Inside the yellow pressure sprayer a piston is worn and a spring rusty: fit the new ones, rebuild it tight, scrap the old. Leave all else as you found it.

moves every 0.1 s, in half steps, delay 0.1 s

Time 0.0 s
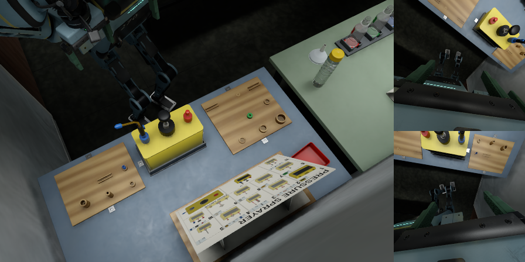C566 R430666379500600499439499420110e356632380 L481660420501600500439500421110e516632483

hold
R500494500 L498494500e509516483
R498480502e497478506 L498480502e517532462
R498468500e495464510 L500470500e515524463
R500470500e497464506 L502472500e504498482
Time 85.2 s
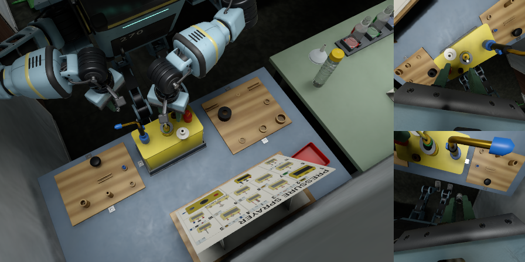C566 R443705358500600500449500414016e367655347 L486711356498600492405501531055e540656417

R623480486500474498500 L594498572483514507500e622502588
R620490470500474498500 L592498573483514507500e615508601
R609500455498476498500 L590498573485514507500e603514610
R596506448498478498500 L590498571485514507500
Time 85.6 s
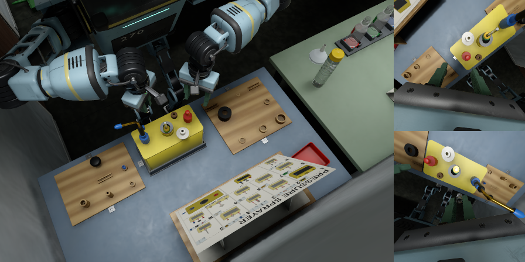C566 R468702353500600500466500406016e391652344 L506710371492598480409501541056e564657438

R571508456498484498500 L588496569485514507500
R544504470498490498500 L579496562487512507500
R519500486 L558498547491510507500
R504500496500498500500 L537498529494506504500
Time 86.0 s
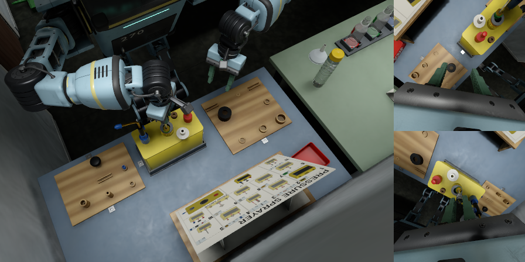C566 R479703347500600500474500404016e402654344 L523709384484594471413501549056e578665461

L517500513
R500502498
hold
hold
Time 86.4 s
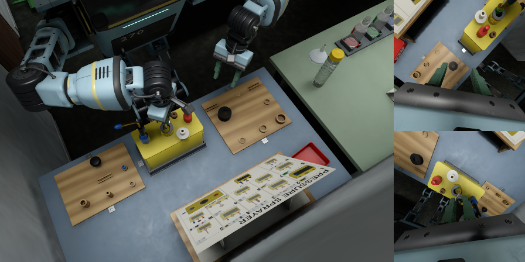C566 R479703347500600500474500403016e402654344 L525709386483594470413500550056e579666465

hold
R492506503506500501500
R484510505510500501500 L500500500
R484512503512500501500
R488512503510500503500
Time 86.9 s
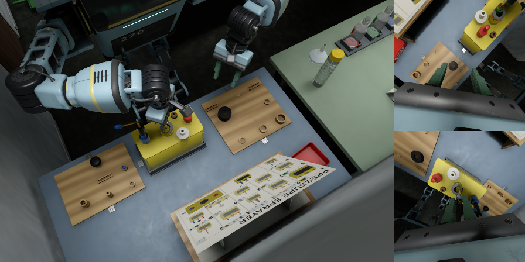C566 R477705347500600506474505404016e400656343 L525709386483594470413500550056e579666465

R492512503e496504498
R498510502e500500500
R500508500e500500500
R500510500e500500500
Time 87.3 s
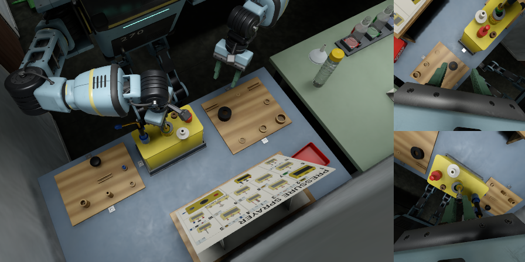C566 R476707348498600508474507404016e400657343 L525709386483594470413500550056e579666465

R500510500
R500510500
R500508500
hold
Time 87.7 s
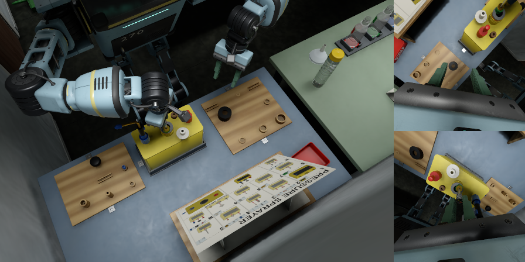C566 R476709348498600508474507404016e400658342 L525709386483594470413500550056e579666465

hold
hold
R500518502
R498536504498500498500
R498548504
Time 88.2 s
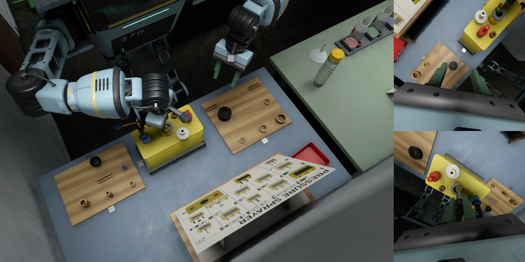C566 R476713348499600508474507404016e399659342 L525709386483594470413500550056e579666465

R498550504496500498500
R498542504
R500528502
R500512500
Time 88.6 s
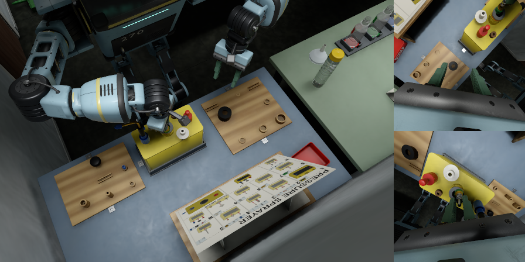C566 R476722349499600506474505404016e399663341 L525709386483594470413500550056e579666465

hold
hold
R500502498500500502511
hold
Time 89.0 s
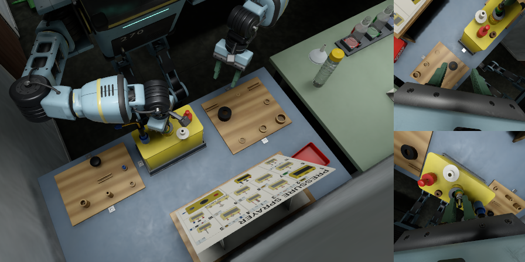C566 R476722349499600506474505404022e399663341 L525709386483594470413500550056e579666465

R500502500
hold
R500498500
R500488500502500500500
R502478498504500500500
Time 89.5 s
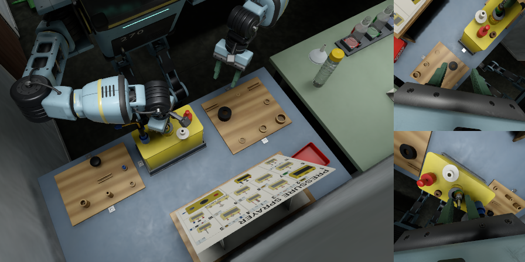C566 R476722349499600506474505404027e399663341 L525709386483594470413500550056e579666465

R502476498
R502480498502500500500e502486504
R502486498
R500494500
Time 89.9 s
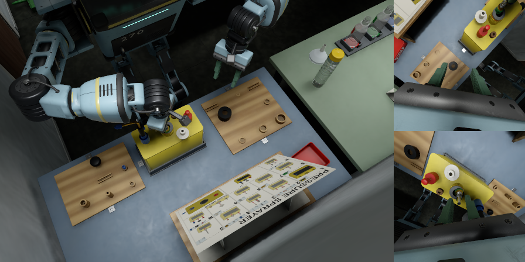C566 R476717348499600508474507404027e400661341 L525709386483594470413500550056e579666465

hold
R500502500500500500480
hold
hold
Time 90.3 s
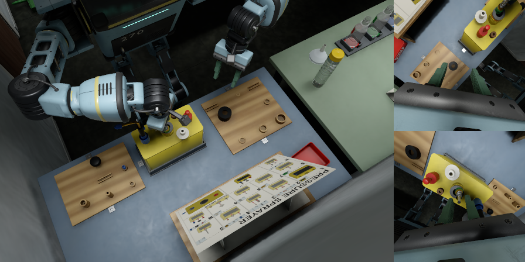C566 R476717348499600508474507404013e399661341 L525709386483594470413500550056e579666465

R500500500
hold
hold
R500480500
R500458500
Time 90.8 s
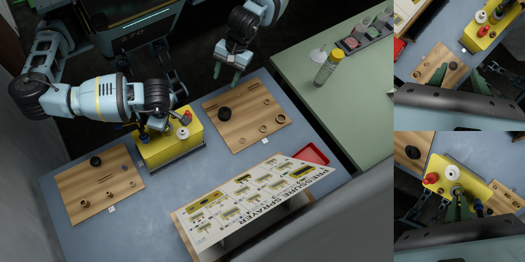C566 R476716348499600508474507404007e399661341 L525709386483594470413500550056e579666465

R500440500
R500434500
R500432500e503466512
R500434500e507464513
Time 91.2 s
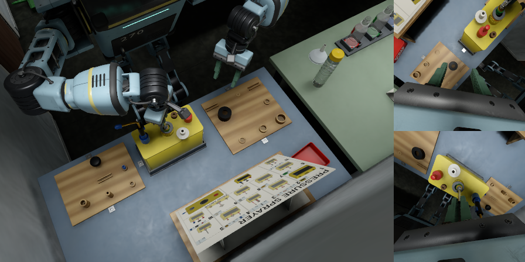C566 R476702348499600508474507404007e400655343 L525709386483594470413500550056e579666465

R499450506496500500500
R497468510492500499500
R497482514490500499500
R497492514490500497500
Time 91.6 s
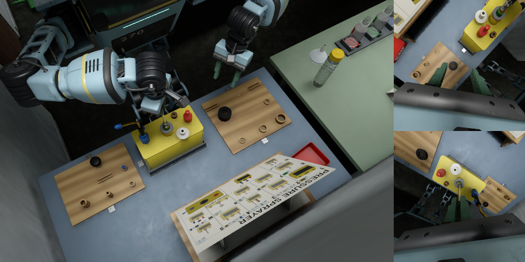C566 R476694350499600503474503403007e399650345 L525709386483594470413500550056e579666465

R499514510
R498538504498500500500
R500558500
R500564500e497524490
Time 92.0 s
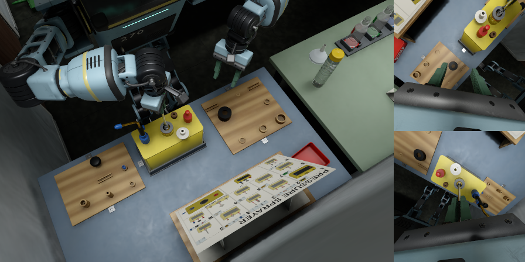C566 R476701351500600500474500403007e399652344 L525709386483594470413500550056e579666465

R500568502e495524490
R500564502
R500554500
R498540500
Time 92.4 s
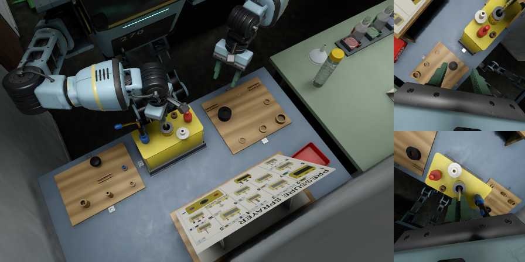C566 R476714352500600500474500403007e399658342 L525709386483594470413500550056e579666465

R498522500
hold
hold
hold
R500502498500500500531
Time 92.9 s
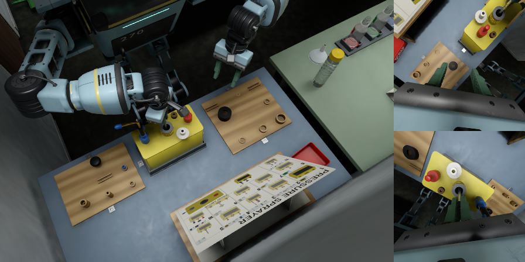C566 R475717352500600500474500403007e398659342 L525709386483594470413500550056e579666465

hold
R500502500
hold
R500496500
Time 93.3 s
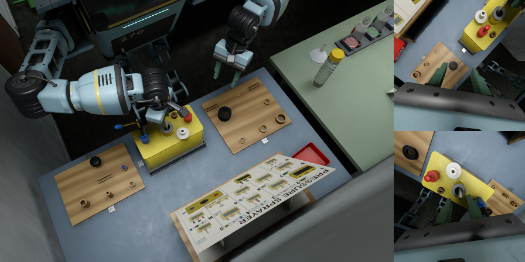C566 R475717352500600500474500403038e398659342 L525709386483594470413500550056e579666465

R502480500
R506462500
R526462496
R548474492e545486510
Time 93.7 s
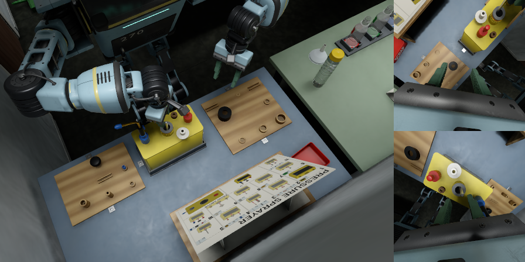C566 R476712351500600500474500403038e401657343 L525709386483594470413500550056e579666465

R563500489e559496511 Le500494502
R563528487500500500503
R540560493
R516580497
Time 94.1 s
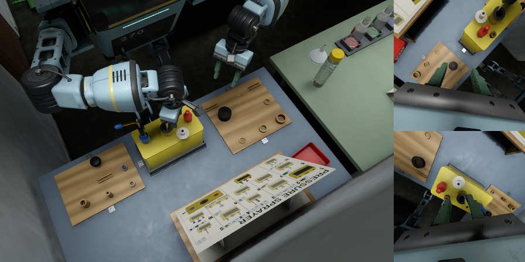C566 R489714349500600500474500403041e412660344 L525709386483594470413500550056e579665465

R502568500
R500544500e500516496
R500520500
hold
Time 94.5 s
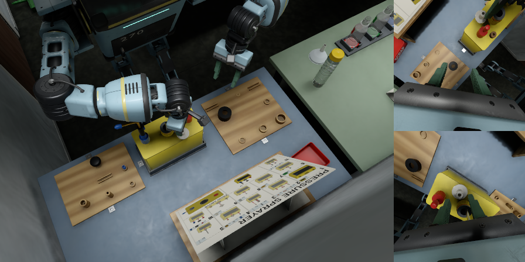C566 R490727349500600500474500403041e413664343 L525709386483594470413500550056e579665465

hold
hold
hold
R500518500
R500536500500502500500
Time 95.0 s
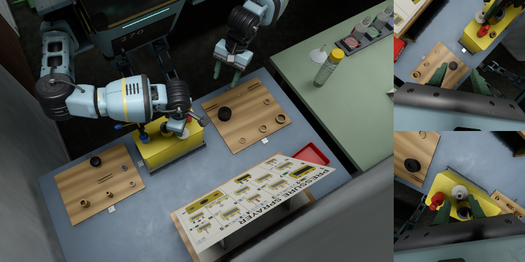C566 R490728349500600500474500403041e413665343 L525709386483594470413500550056e579665465

R500542498
R502532498
R500520500
hold
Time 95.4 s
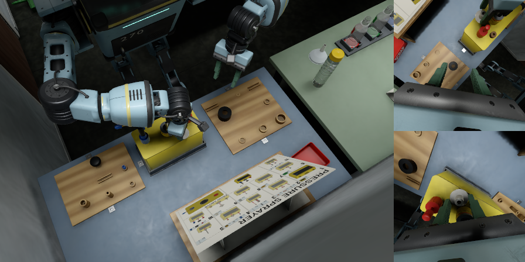C566 R490735349500600500474500404041e413669342 L525709386483594470413500550056e579665465

hold
R500498500500500500472
hold
hold
hold
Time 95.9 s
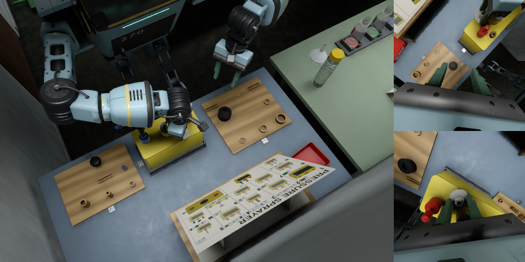C566 R490735349500600500474500404020e413669342 L525709386483594470413500550056e579665465

hold
hold
R500500500500500500492
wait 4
R500470500
R502436500e499466508
R502400498e497444512
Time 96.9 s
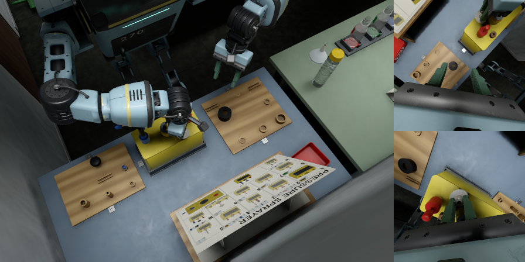C566 R490731349500600500473500404019e413665343 L525709386483594470413500550056e579665465

R498382500
R490384501
R478410502
R466448503
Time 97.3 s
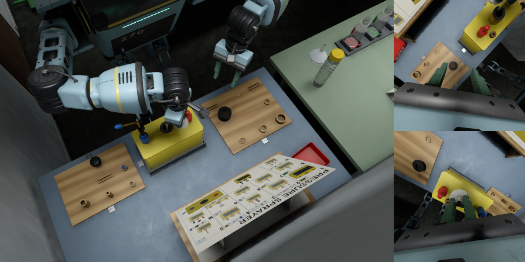C566 R488708349500600500473500404019e410655345 L525709386483594470413500550056e579665465

R462480503
R474496502
hold
hold
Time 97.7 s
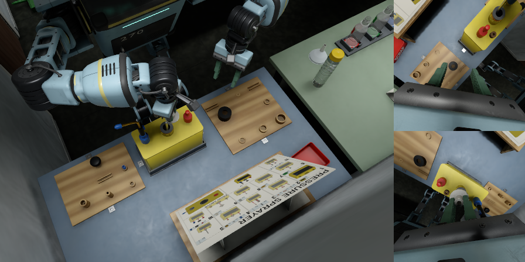C566 R482703349500600500473500404019e405654344 L525709386483594470413500550056e579665465

hold
hold
hold
hold
R488510497500498500500e486498499
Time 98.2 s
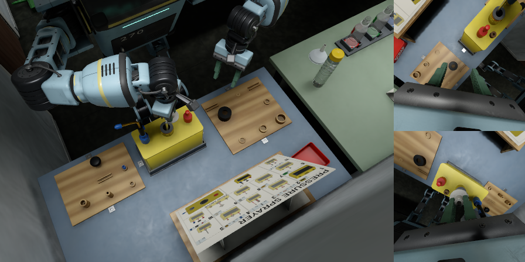C566 R482703350500600500473500404019e405654344 L525709386483594470413500550056e579665465

R476518496
R472518496
R478514496
R488512497
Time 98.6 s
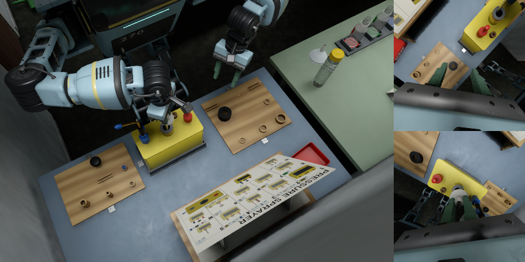C566 R477706349500600500474500403019e400655343 L525709386483594470413500550056e579665465

R496512500
R500510500
R500508500
R500510500
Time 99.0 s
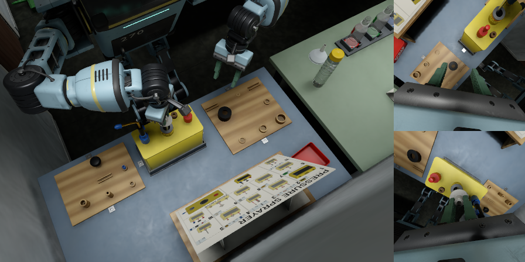C566 R477709348500600500474500403019e399656343 L525709386483594470413500550056e579665465

R500512500
hold
hold
hold
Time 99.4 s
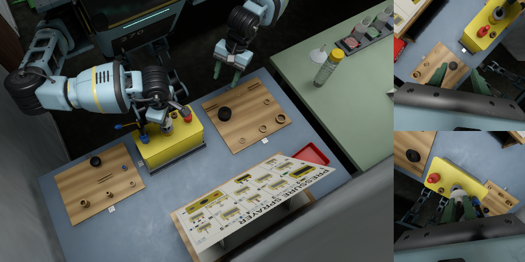C566 R477710348500600500474500403019e399657343 L525709386483594470413500550056e579665465

R497512508
R493524515
R491534515
R491538513
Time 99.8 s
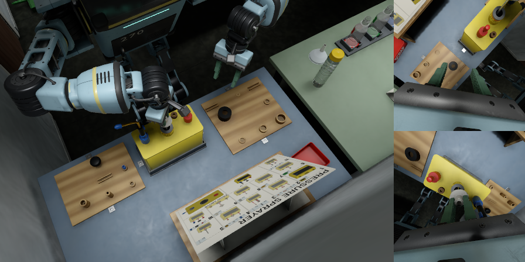C566 R476715351500600500474500403019e399659342 L525709386483594470413500550056e579665465

R495538508e498512496
R498532502e502508498
R500518500
hold
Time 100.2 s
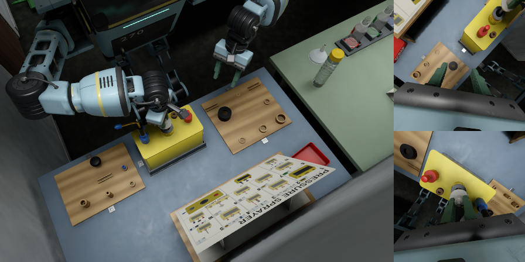C566 R475721352500600500474500403019e398661341 L525709386483594470413500550056e579665465

hold
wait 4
R500508502
R502516502
R502518502
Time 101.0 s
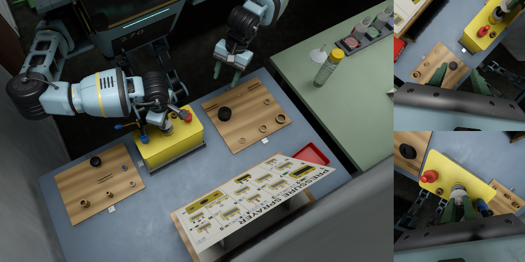C566 R475722352500600500474500403019e399662341 L525709386483594470413500550056e579665465

R502516502
R500514502
R500512500
R500512498
